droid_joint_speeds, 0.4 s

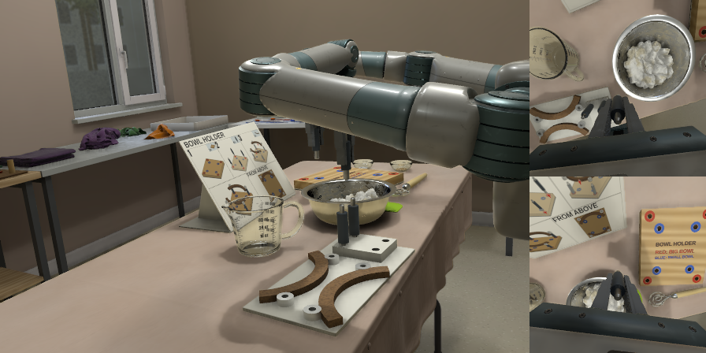R joints 102 27 -92 50 -84 100 -141, 779 -301 200, -1 0 -100, -26 -97 1, 25. L joints 101 6 -83 93 101 -98 89, 535 -84 202, 0 0 -100, 0 -100 0, 25. Torso joints 576. Base. Camera -115 951 445, 65 -72 -22, -75 -65 -8

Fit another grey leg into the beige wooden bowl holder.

[0.00, 0.00, 0.00, 0.01, 0.00, 0.00, 0.01, 1.00, 0.00, 0.00, 0.00, 0.01, 0.00, 0.00, 0.00, 0.88, 0.000, 0.148, -0.272, -0.052]
